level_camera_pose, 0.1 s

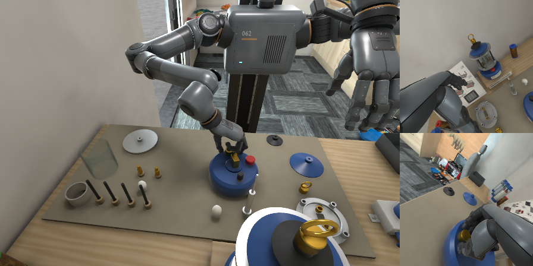R 87 468 448, 0 100 -1, 100 0 -5, 30, tips 16 23 123, 26 70 124, 6 70 125, -13 40 66. L 283 222 329, 0 100 0, 8 0 100, 96, tips 17 13 122, 29 -106 123, 6 -107 125, -18 -107 121. Base. Camera 562, -1 66 75, 100 2 0
R522617362500600499600500495030t500500500i500500500m500500500r500500500 L571555332500600500508500600096t500500500i500500500m500500500r500500500 B500500500

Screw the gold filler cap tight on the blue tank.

R522617362499600499596501529030m500499500r500500501 L571556332
